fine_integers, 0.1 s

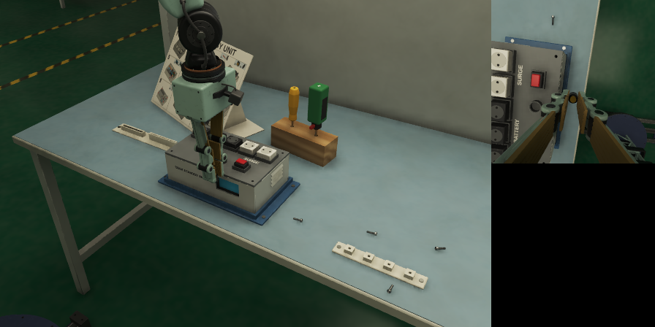R 495 -524 137, 1 -1 -100, -100 0 -1, 18. Base. Camera -196 -1096 759, 68 47 -56, 56 -83 -2
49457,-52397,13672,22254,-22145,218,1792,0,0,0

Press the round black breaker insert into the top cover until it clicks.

51900,-51436,16958,22207,-22251,-30,0,1,4,0
